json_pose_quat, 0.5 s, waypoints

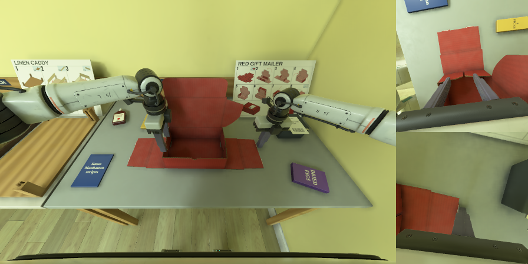R 531 -300 12, 0 0 -100, 4 -100 0, 0. L 490 138 88, -1 1 -100, 100 -1 -1, 70. Base. Head 0 48. Camera 147 0 526, 67 0 -74, 0 -100 0
{"right": {"position": [0.531, -0.300, 0.012], "rotation": [0.002, 1.000, 0.019, 0.001], "gripper": 0.000}, "left": {"position": [0.490, 0.138, 0.088], "rotation": [0.006, -0.710, -0.704, -0.001], "gripper": 0.070}, "base": [0.000, 0.000, 0.000], "head": [-0.001, 0.838]}

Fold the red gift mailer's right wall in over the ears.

{"right": {"position": [0.530, -0.292, 0.016], "rotation": [-0.001, 0.997, 0.018, 0.070], "gripper": 0.001}, "left": {"position": [0.491, 0.136, 0.080], "rotation": [0.003, -0.709, -0.705, 0.000]}, "head": [-0.002, 0.837]}
